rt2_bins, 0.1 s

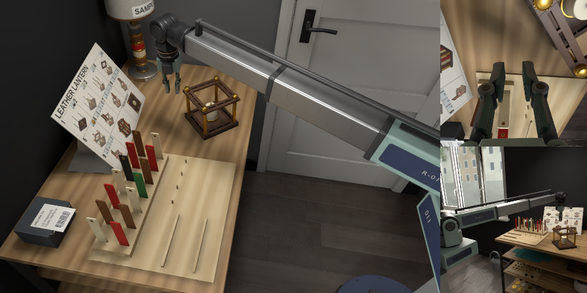R 935 -427 204, 0 0 -100, -99 -12 0, 22. Base. Camera 604 458 917, 12 -66 -74, -98 -19 1

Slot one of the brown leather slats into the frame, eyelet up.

0 131 136 129 128 128 143 197 128 128 128
